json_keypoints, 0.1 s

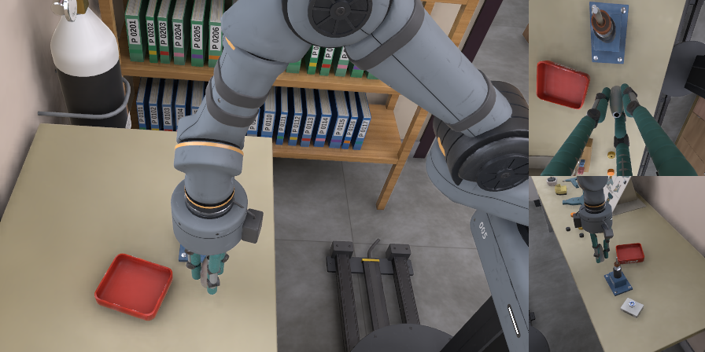R 530 -38 54, -1 0 -100, -69 -72 1, 26. Camera 511 371 781, -7 -65 -76, -100 0 10
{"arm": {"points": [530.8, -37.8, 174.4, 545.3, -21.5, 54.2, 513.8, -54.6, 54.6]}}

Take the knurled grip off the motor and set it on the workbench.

{"arm": {"points": [530.0, -38.5, 159.4, 536.7, -31.0, 39.4, 522.4, -45.0, 39.4]}}
